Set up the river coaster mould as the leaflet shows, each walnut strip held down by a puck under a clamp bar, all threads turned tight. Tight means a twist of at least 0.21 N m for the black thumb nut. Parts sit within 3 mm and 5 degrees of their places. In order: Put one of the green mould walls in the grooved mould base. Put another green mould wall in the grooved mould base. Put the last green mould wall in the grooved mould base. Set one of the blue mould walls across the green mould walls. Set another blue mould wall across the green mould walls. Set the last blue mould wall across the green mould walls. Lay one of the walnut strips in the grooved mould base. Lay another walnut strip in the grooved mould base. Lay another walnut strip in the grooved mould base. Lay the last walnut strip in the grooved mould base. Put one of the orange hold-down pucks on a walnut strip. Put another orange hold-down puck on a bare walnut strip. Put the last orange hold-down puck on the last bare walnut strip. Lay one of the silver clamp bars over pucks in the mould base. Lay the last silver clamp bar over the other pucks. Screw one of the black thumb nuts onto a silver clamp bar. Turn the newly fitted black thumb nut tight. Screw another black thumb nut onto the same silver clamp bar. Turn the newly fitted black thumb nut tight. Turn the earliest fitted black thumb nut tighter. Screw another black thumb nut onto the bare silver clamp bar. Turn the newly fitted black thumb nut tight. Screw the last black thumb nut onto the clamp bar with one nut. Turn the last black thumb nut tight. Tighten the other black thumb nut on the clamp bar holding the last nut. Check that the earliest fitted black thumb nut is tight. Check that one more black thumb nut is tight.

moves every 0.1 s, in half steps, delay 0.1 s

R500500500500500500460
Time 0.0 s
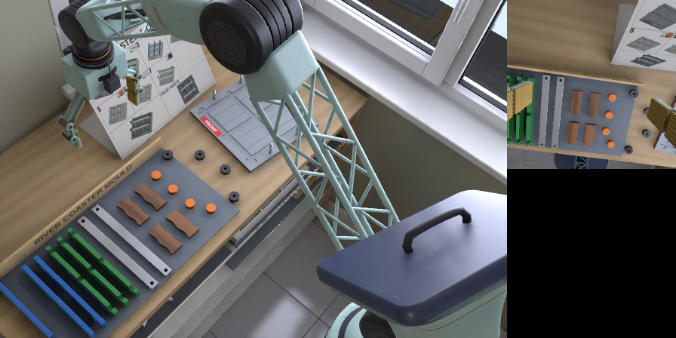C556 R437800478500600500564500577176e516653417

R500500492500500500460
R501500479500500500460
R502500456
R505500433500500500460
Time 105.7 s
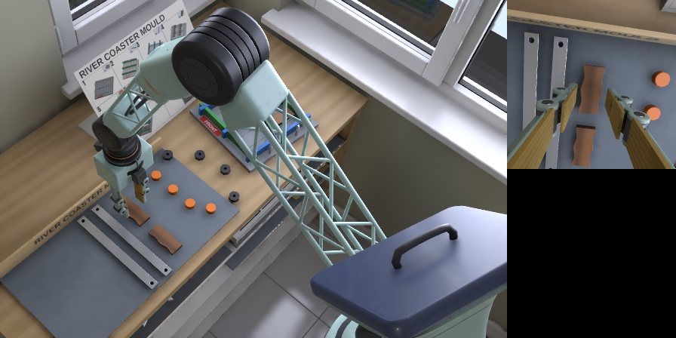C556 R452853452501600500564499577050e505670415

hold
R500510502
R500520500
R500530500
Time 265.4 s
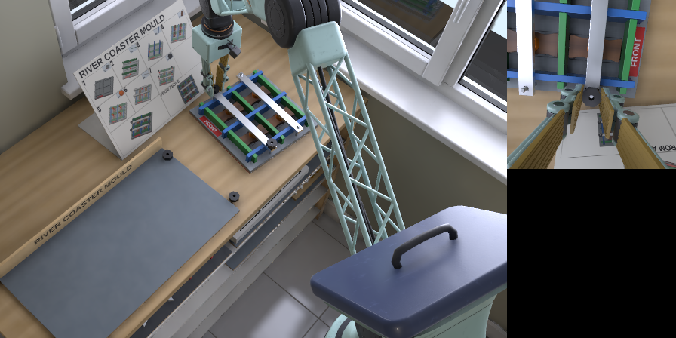C556 R502848558500600500423500437036e543694472

hold
R500502500500480500500
R500502500500448500500
R500502500500424500500
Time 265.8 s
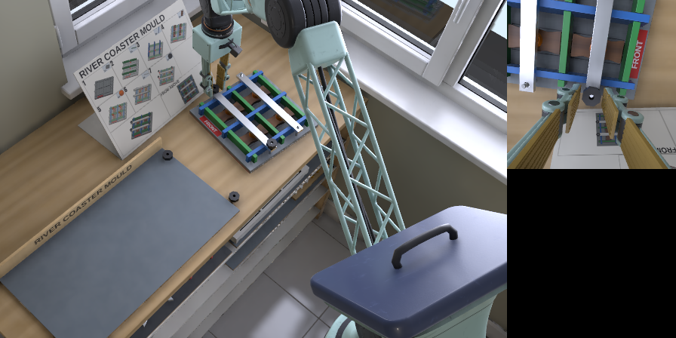C556 R502848558500600500435500424038e544694472

R500500500500416500500
R500500500500416500500
R500500500500418500500
R500500500500418500500
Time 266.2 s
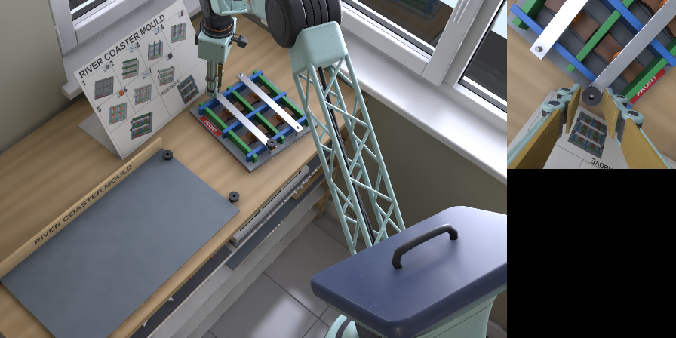C556 R502848558500600500491500400038e544694472

R502500500500420500500
R502500500500420500500
R500500500500418500500
R500500500500416500500
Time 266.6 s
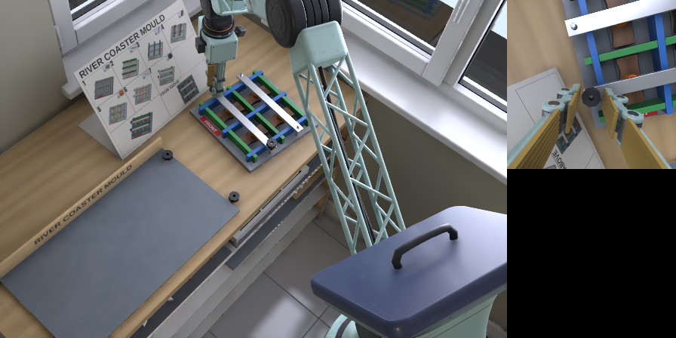C556 R502848558500600500542500409038e544694472

R500500500500418500500
R500500500500420500500
R500500500500420500500
R500500500500420500500
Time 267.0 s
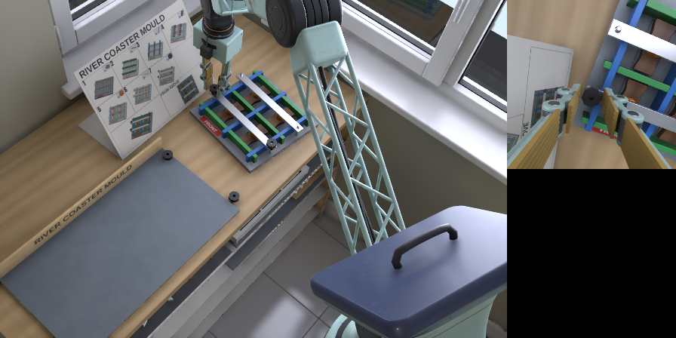C556 R502848558500600500590501457038e544693472

R500500500500418500500
R500500500500416500500
R500500500500416500500
R500500500500416498500
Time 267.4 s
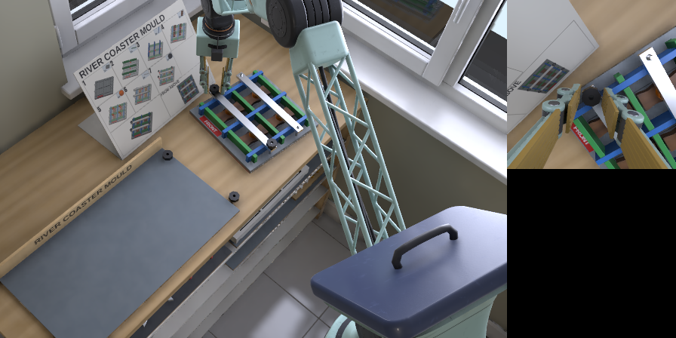C556 R502848558499600500599501517038e544694472

R500500500500416498500
R500500500500416500500
R500500500500416500500
R500500500500416500500
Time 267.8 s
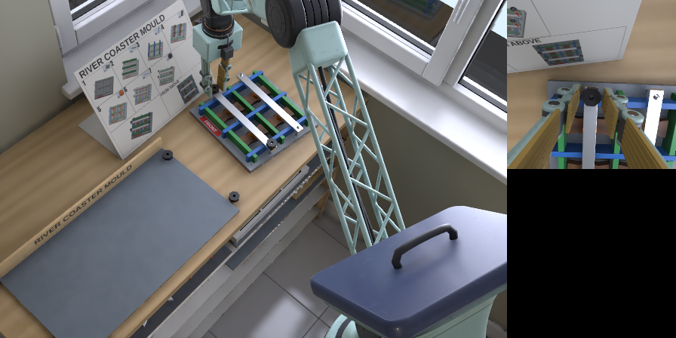C556 R503848558500600500575500566038e544694472

R498500500500416500500
R500500500500416500500
R500500500500416500500
R500500500500416500500
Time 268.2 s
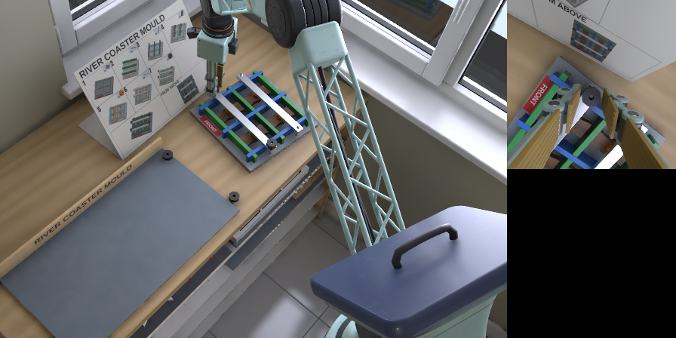C556 R502848558500600500522500597038e544694472

R500500500500416500500
R500500500500416500500
R500500500500416500500
R500500500500424500500
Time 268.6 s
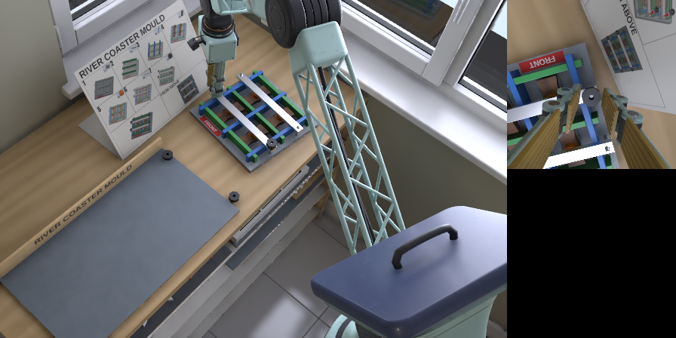C556 R502848558500600500454500589038e544694472

R500500500500454500500
R500500500500484500500
hold
hold
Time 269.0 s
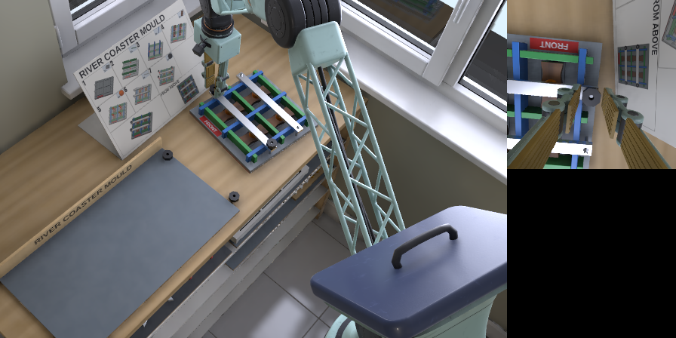C556 R502848558500600500436500577038e544694472

hold
hold
hold
R500502500
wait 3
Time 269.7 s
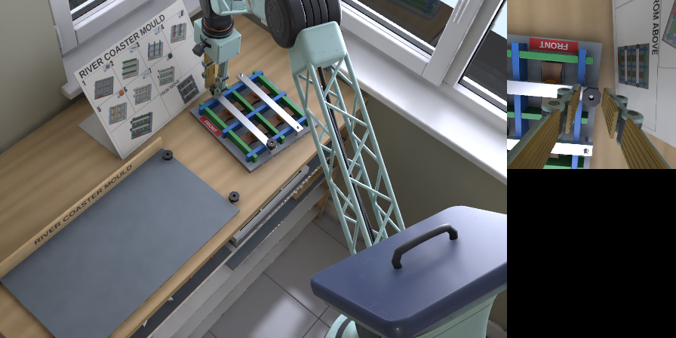C556 R502849558500600500437500577038e543694472

R500500500500500500485
hold
hold
hold
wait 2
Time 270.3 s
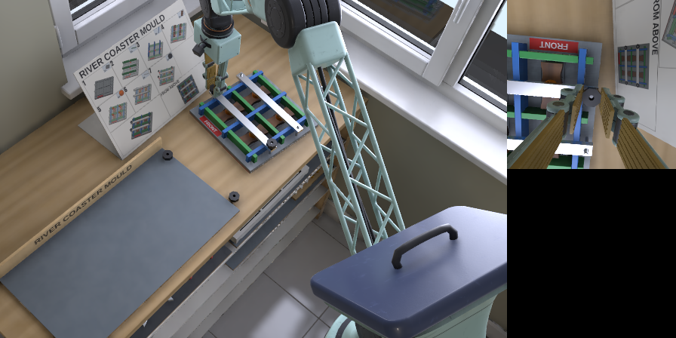C556 R502849558500600500437500577029e543694472

R500500500500508500492
R500500500500538500500
R500500500500568500500
R500500500500580500500
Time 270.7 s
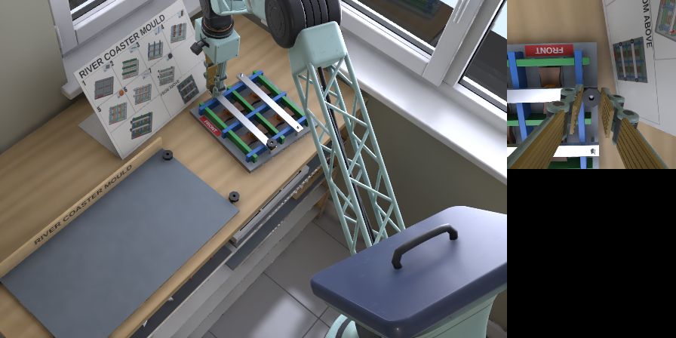C556 R502849558500600500459500591029e543694472

R500500500500582500500
R500500500500584500500
R500500500500584500500
R500500500500582500500
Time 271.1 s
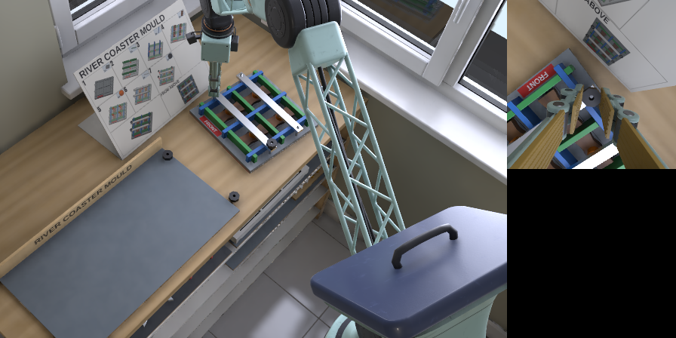C556 R502849558500600500519500598029e544694473

R500500500500582500500
R500500500500584500500
R500500500500584500500
R500500500500582500500
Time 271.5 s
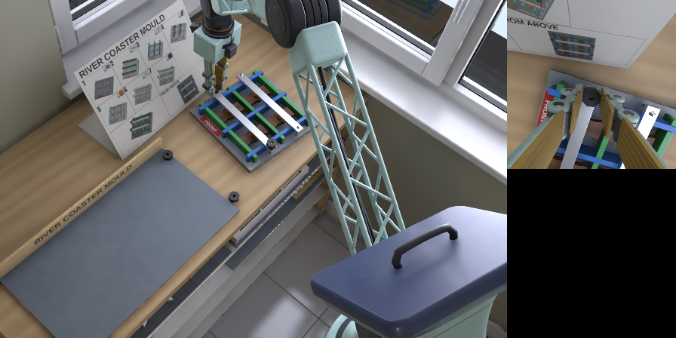C556 R502849558500600500573500569029e544694473

R500500500500582500500
R500500500500582500500
R500500500500584500500
R500500500500576500500
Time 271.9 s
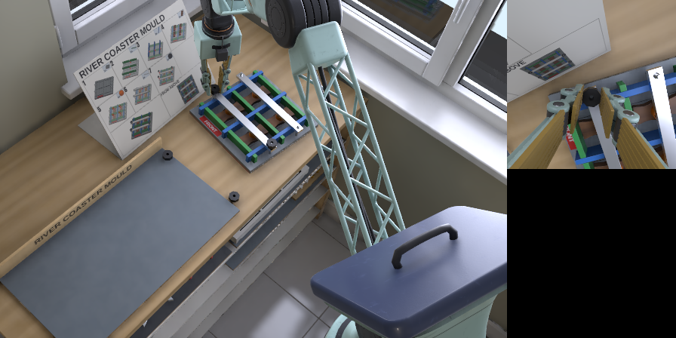C556 R502849558500600500598500522029e544694473

R500500500500562500500
R500500500500550500500
R500500500500544500500
R500500500500544500500
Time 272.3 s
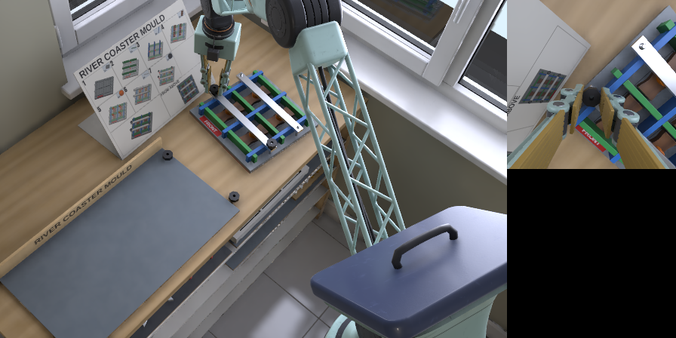C556 R502849558500600500597500474029e544694473

R500500500500544500500
R500500500500544500500
R500500500500544500500
R500500500500546500500
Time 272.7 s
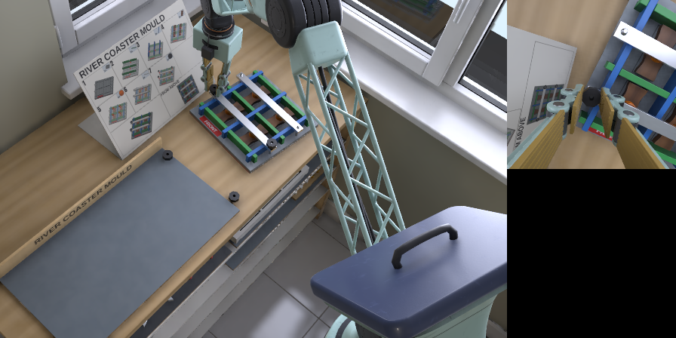C556 R502849558500600500585500447029e544694472

R500500500500546500500
R500500500500536500500
R500500500500518500500
hold
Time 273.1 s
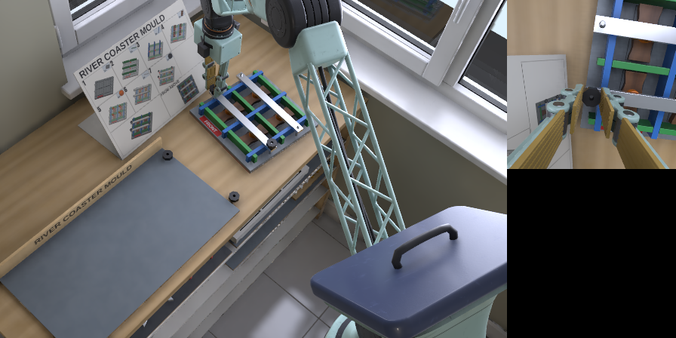C556 R502849558500600500567500425029e544694472

hold
R500500500500518500500
R500500500500536500500
R500500500500544500500
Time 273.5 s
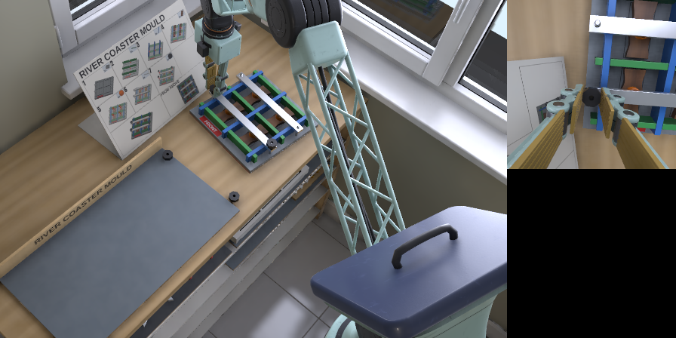C556 R502849558500600500559500420029e544694472

R500500500500542500500
R500500500500528500500
hold
hold
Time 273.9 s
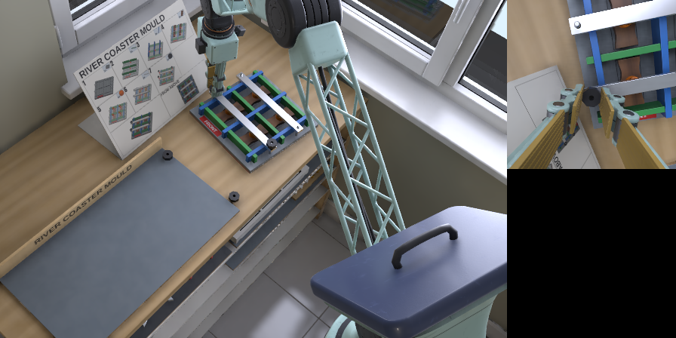C556 R502849558500600500539500408029e544694472

R500500500500520500500
R500500500500540500500
R500500500500548500500
R500500500500544500500
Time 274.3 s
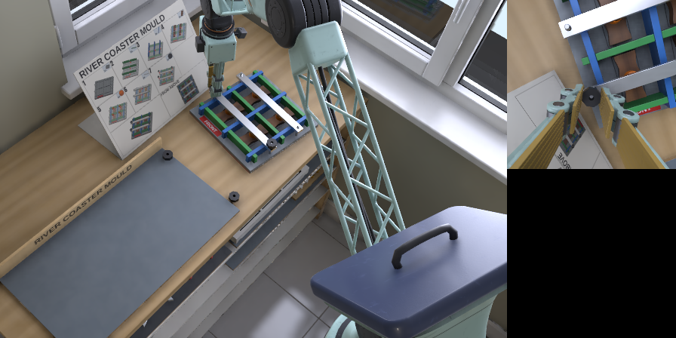C556 R502849558500600500523500403029e544694472

R500500500500530500500
hold
hold
hold
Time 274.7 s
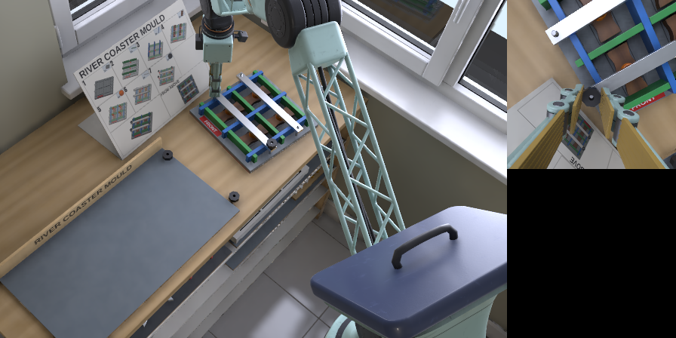C556 R502849558500600500508500400029e544694472

R500500500500522500500
R500500500500540500500
R500500500500548500500
R500500500500548500500
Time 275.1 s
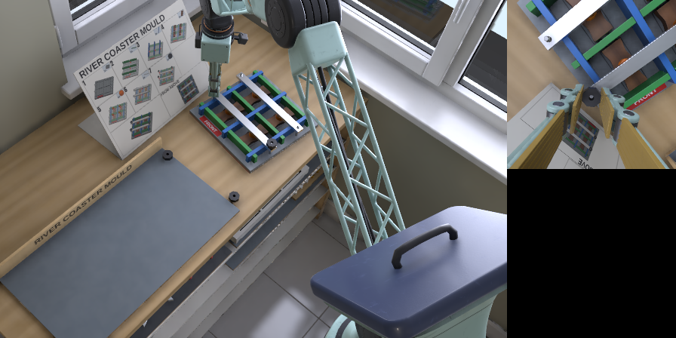C556 R502849558500600500492500400029e544694472

R500500500500532500500
R500500500500514500500
hold
hold
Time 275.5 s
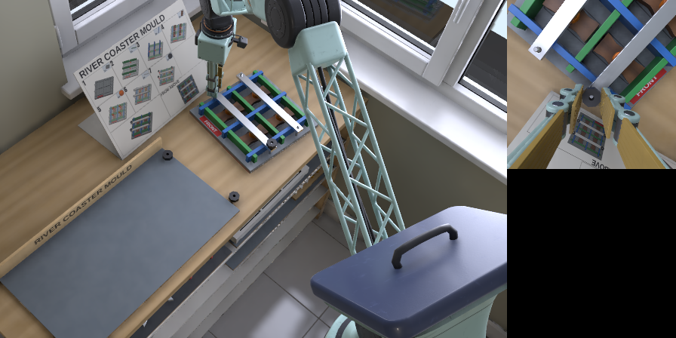C556 R502849558500600500475500403030e543694472

R500500500500504500506
hold
R500500500500496500500
R500500500500484500500
R500500500500472500500
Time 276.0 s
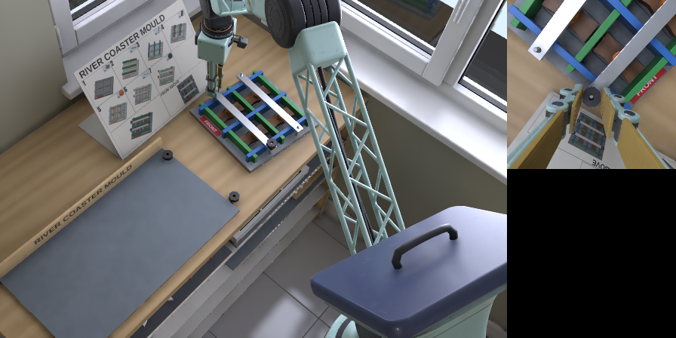C556 R502849558500600500475500403030e543694472

R500500500500468500500
R500498500500468500500
R500498500500468500500
R500498500500474500500
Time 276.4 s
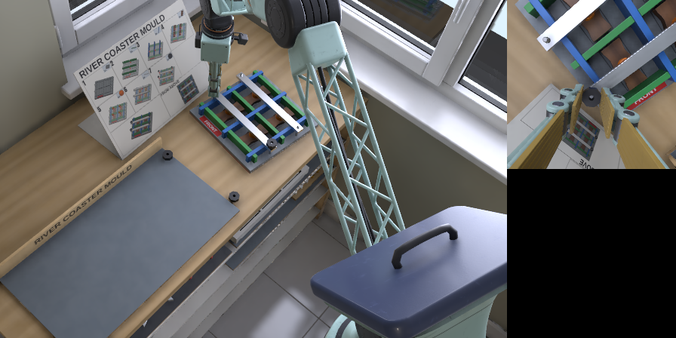C556 R502849558500600500496500400029e544694472

hold
hold
hold
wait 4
R500498500500498500511
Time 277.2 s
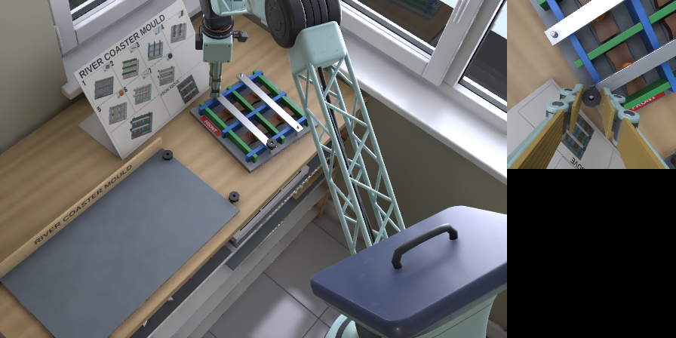C556 R502849558500600500507500400030e544694472

hold
hold
hold
hold
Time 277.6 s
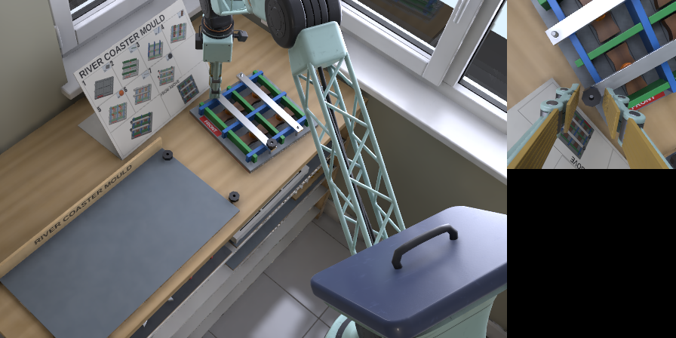C556 R502849558500600500508500400041e544694472

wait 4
R500502500
hold
hold
hold
R500484500
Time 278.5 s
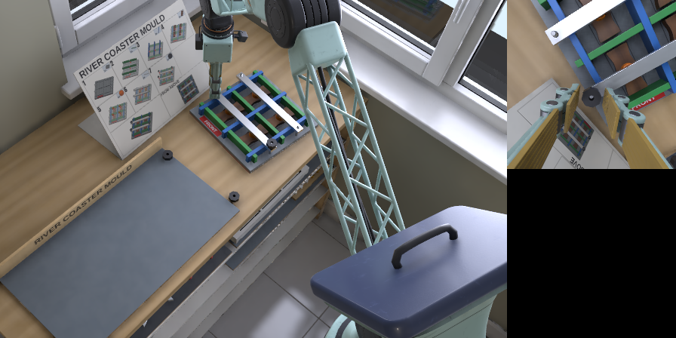C556 R502849558500600500508500400041e543694472

R502468498500496500500
R506456492500478500500
R513458487500456500500
R525464474500440500500
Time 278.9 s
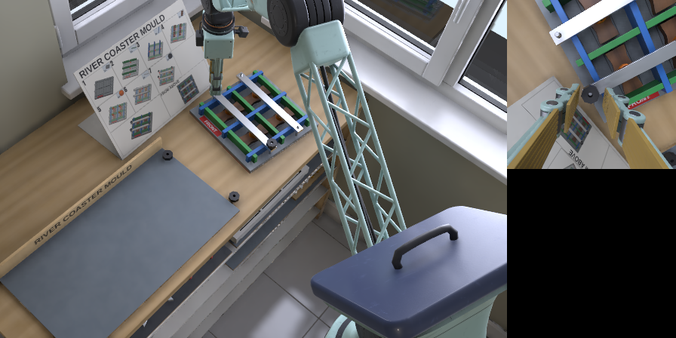C556 R503842557500600500518500402041e545688469

R534474461500430500500
R539484454498426500500
R542490451498426498500
R542496451498428498500
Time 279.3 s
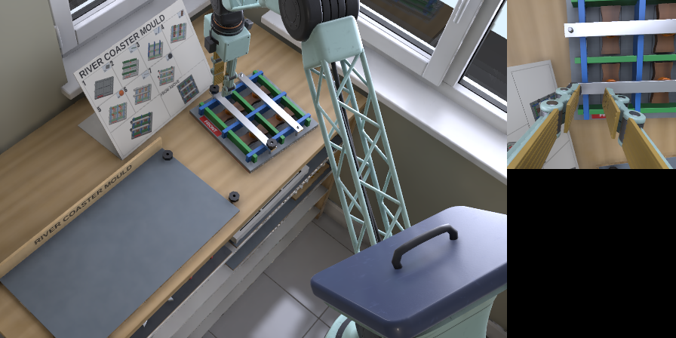C556 R511837549499600501565501424041e551678463

R543498453498428498500
R543500453498426498500
R543498453497426497500
R542498451497426497500
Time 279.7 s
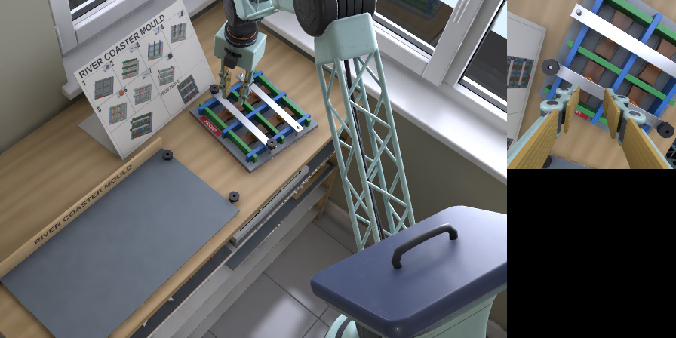C556 R519837540499600501592502462041e555673459

R543500453498426498500
R544500451498426498500
R542500451498428498500
R542500451497428497500
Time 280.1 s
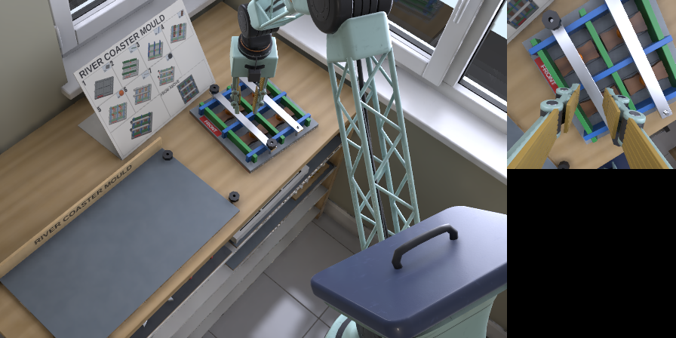C556 R529837529499600501597501523041e561665454

R543500453497426497500
R543498453498426498500
R542500451498428498500
R541500454498430498500
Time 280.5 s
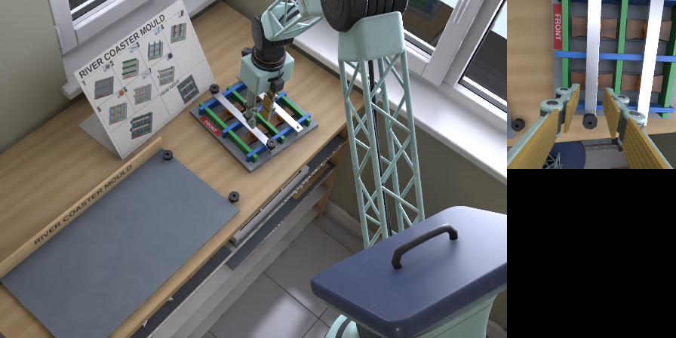C556 R538837519499600501572500570041e565659449

R537502457498434498500
R533504466498444498500
R525508474500454498500
R514510482500468498500
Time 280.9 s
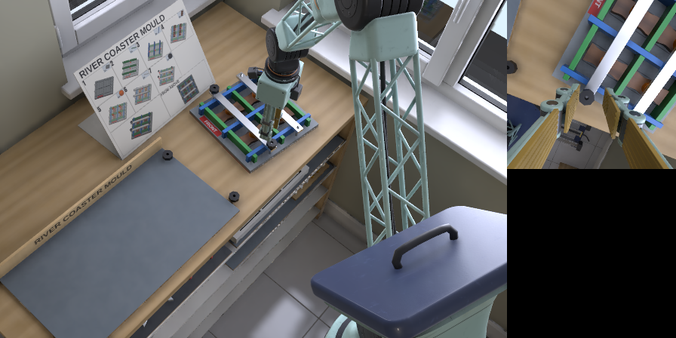C556 R546838511499600501533500594041e569656446

R508512488498480498500
R503508497498490498500
hold
hold
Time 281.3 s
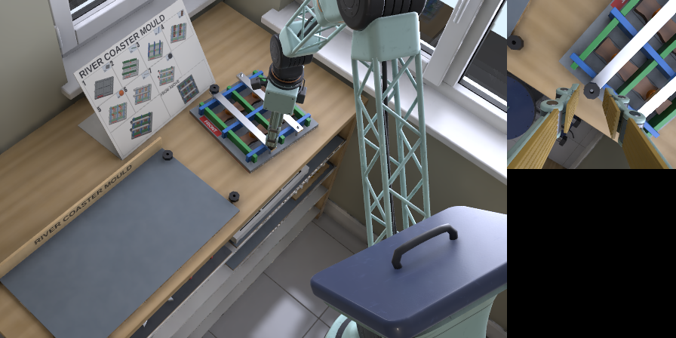C556 R547840509499600500520500598041e569657447

hold
R500510500
R500522500500502500500
R498532500
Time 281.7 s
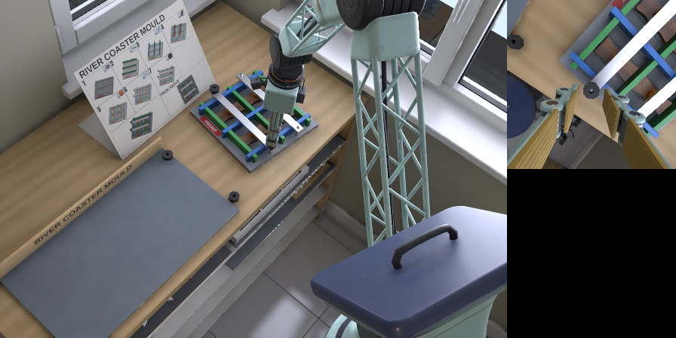C556 R547840509500600500520500598041e569657447

R500534500
R500530498
R500522500
R500508500
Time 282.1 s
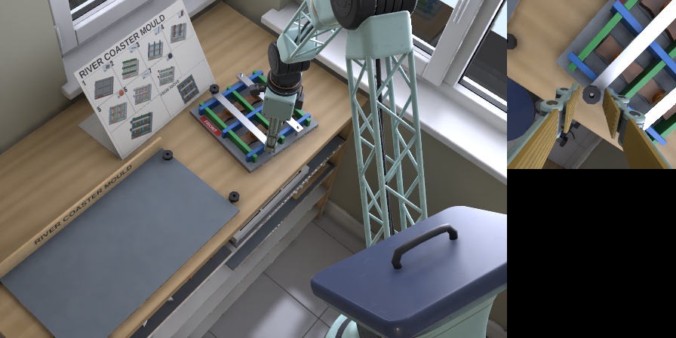C556 R547847509500600500521500598041e567661452

hold
hold
hold
R500502500500500500482
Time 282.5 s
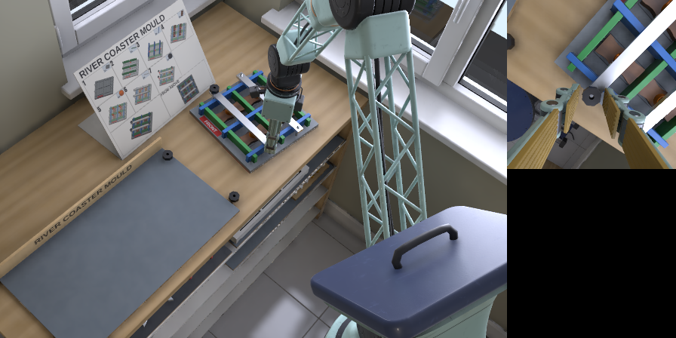C556 R547848509500600500521500598041e567662452

hold
hold
hold
hold
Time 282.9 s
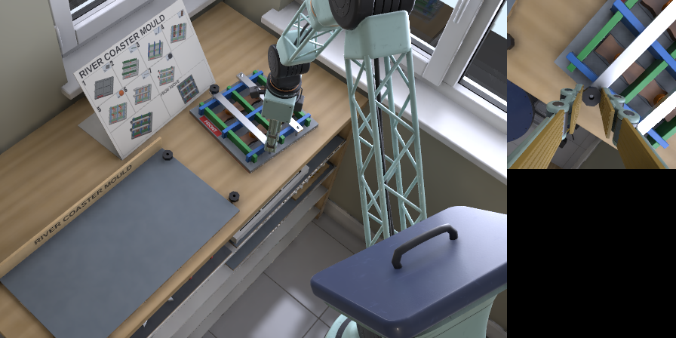C556 R547848509500600500521500598029e567662453

hold
R500498500500506500492
R500500500500534500500
R500500500500566500500
R500500500500580500500
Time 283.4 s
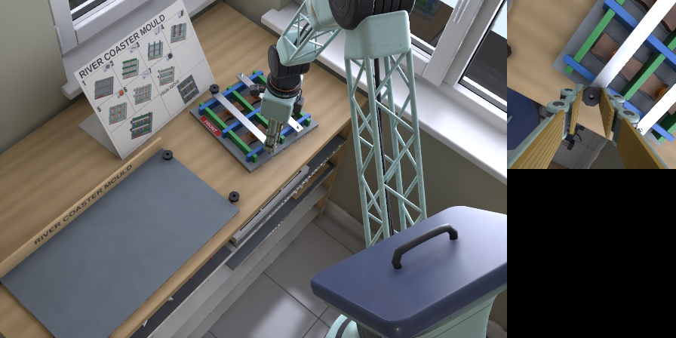C556 R547848509500600500544500590029e567662453

R500500500500582500500
R500500500500582500500
R500500500500580500500
R500500500500566500500
